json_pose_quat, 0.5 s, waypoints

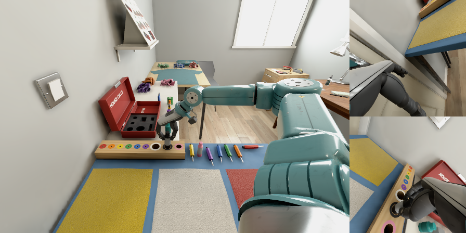R 473 -419 949, 0 -1 -100, 86 50 0, 20, tips 15 28 124, 21 63 125, 4 64 125. L 330 107 849, 0 0 -100, -100 0 0, 96, tips 15 12 123, 21 -106 124, 4 -106 125. Base. Head -50 32. Camera 136 -69 1357, 55 -65 -53, -77 -64 0
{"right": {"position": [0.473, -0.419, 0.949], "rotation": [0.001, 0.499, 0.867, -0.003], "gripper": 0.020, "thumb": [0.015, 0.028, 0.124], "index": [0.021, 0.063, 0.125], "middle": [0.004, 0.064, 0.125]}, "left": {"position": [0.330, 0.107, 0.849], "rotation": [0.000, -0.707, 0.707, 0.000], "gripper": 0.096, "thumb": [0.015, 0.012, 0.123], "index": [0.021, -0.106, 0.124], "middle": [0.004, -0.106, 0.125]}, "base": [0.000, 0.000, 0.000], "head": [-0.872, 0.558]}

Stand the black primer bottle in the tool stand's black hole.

{"right": {"position": [0.472, -0.419, 0.936], "gripper": 0.005, "thumb": [0.016, 0.039, 0.121], "index": [0.021, 0.057, 0.123], "middle": [0.005, 0.058, 0.123]}, "head": [-0.869, 0.560]}
